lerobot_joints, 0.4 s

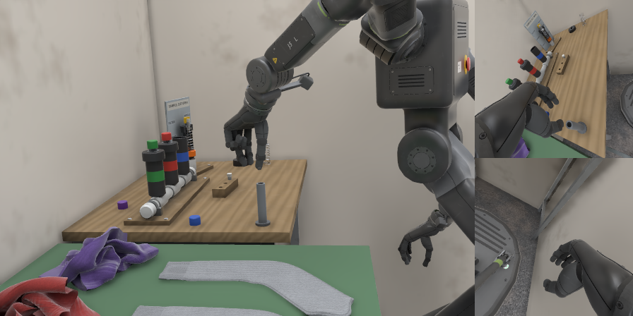R joints -41 14 -6 74 32 6 -17, 59 -280 477, 0 0 -100, 100 0 0, 40, tips 15 20 124, 21 74 126, 4 75 125, -12 75 122, -28 77 109. L joints 41 116 -68 133 99 -21 -16, 268 381 940, 1 0 -100, -87 49 -1, 32, tips 15 -24 125, 24 -71 125, 6 -71 125, -10 -40 66, -21 -39 59. Torso joints 311. Base. Camera -281 1353 1180, 51 -84 -20, -86 -51 -6
{"right_j1.pos": -40.7, "right_j2.pos": 13.8, "right_j3.pos": -6.0, "right_j4.pos": 74.2, "right_j5.pos": 32.1, "right_j6.pos": 6.3, "right_j7.pos": -17.3, "right_grip.pos": 41, "right_thumb_x.pos": 15.0, "right_thumb_y.pos": 19.8, "right_thumb_z.pos": 124.4, "right_index_x.pos": 21.0, "right_index_y.pos": 74.3, "right_index_z.pos": 125.6, "right_middle_x.pos": 4.1, "right_middle_y.pos": 74.5, "right_middle_z.pos": 125.3, "right_ring_x.pos": -12.4, "right_ring_y.pos": 74.9, "right_ring_z.pos": 121.8, "right_little_x.pos": -27.7, "right_little_y.pos": 76.9, "right_little_z.pos": 109.2, "left_j1.pos": 40.9, "left_j2.pos": 115.9, "left_j3.pos": -68.1, "left_j4.pos": 133.4, "left_j5.pos": 99.0, "left_j6.pos": -21.5, "left_j7.pos": -15.9, "left_grip.pos": 33, "left_thumb_x.pos": 14.8, "left_thumb_y.pos": -23.5, "left_thumb_z.pos": 124.6, "left_index_x.pos": 23.8, "left_index_y.pos": -70.7, "left_index_z.pos": 125.2, "left_middle_x.pos": 6.3, "left_middle_y.pos": -70.7, "left_middle_z.pos": 124.9, "left_ring_x.pos": -9.8, "left_ring_y.pos": -40.0, "left_ring_z.pos": 66.0, "left_little_x.pos": -21.1, "left_little_y.pos": -39.3, "left_little_z.pos": 59.3, "t1.pos": 310.5, "forward.pos": 0.0, "left.pos": 0.0, "turn_left.pos": 0.0}

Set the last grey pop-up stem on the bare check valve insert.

{"right_j1.pos": -40.7, "right_j2.pos": 13.8, "right_j3.pos": -6.0, "right_j4.pos": 74.2, "right_j5.pos": 32.1, "right_j6.pos": 6.2, "right_j7.pos": -17.3, "right_grip.pos": 41, "right_thumb_x.pos": 15.1, "right_thumb_y.pos": 19.5, "right_thumb_z.pos": 124.4, "right_index_x.pos": 21.0, "right_index_y.pos": 74.5, "right_index_z.pos": 125.6, "right_middle_x.pos": 4.1, "right_middle_y.pos": 74.5, "right_middle_z.pos": 125.3, "right_ring_x.pos": -12.5, "right_ring_y.pos": 74.7, "right_ring_z.pos": 121.7, "right_little_x.pos": -27.6, "right_little_y.pos": 76.8, "right_little_z.pos": 109.2, "left_j1.pos": 41.2, "left_j2.pos": 117.4, "left_j3.pos": -74.7, "left_j4.pos": 133.2, "left_j5.pos": 100.7, "left_j6.pos": -17.0, "left_j7.pos": -22.6, "left_grip.pos": 33, "left_thumb_x.pos": 14.9, "left_thumb_y.pos": -23.5, "left_thumb_z.pos": 124.7, "left_index_x.pos": 23.8, "left_index_y.pos": -70.6, "left_index_z.pos": 125.2, "left_middle_x.pos": 7.0, "left_middle_y.pos": -70.5, "left_middle_z.pos": 125.3, "left_ring_x.pos": -9.9, "left_ring_y.pos": -40.0, "left_ring_z.pos": 66.2, "left_little_x.pos": -21.6, "left_little_y.pos": -39.3, "left_little_z.pos": 58.8, "t1.pos": 310.5, "forward.pos": 0.1, "left.pos": -0.1, "turn_left.pos": 0.0}
